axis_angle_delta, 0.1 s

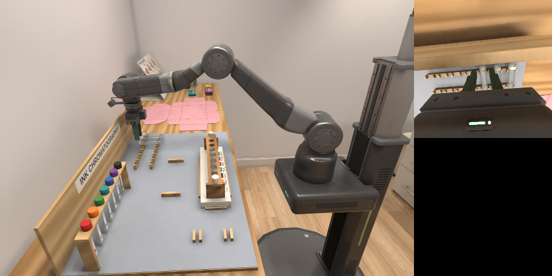R 754 -180 73, 1 0 -100, -1 -100 0, 29. Base. Camera 479 782 539, -2 -89 -46, -100 3 -3

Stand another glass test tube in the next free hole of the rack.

position: 0.1 -0.1 -0.7; rotation: -0.62 0.78 0.07 0.4
base: 0.0 0.0 0.0
